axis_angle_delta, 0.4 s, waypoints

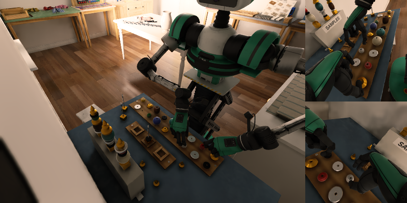R 379 150 72, -10 25 -96, 93 38 0, 39, tips 15 20 124, 24 74 125, 6 73 125, -10 40 66, -22 39 60. L 319 274 76, -16 -22 -96, -71 70 -4, 31, tips 15 -15 108, 16 -79 109, 6 -43 74, -10 -40 66, -21 -39 59. Base. Camera 797 381 702, -50 -56 -66, -75 66 1

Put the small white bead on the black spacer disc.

right position: 0.1 0.1 -2.5; rotation: 0.77 -0.62 0.16 0.1; gripper: 3.9; thumb: 0.0 0.0 0.0; index: 0.0 0.0 0.0; middle: 0.0 0.0 0.0; ring: 0.0 0.0 0.1; little: 0.1 0.0 0.0
left position: 0.0 0.0 0.0; gripper: 3.1; thumb: 0.0 0.0 0.0; index: 0.0 0.0 0.0; middle: 0.0 0.0 -0.1; ring: 0.0 0.0 0.0; little: 0.0 0.0 0.0
base: 0.0 0.0 0.0
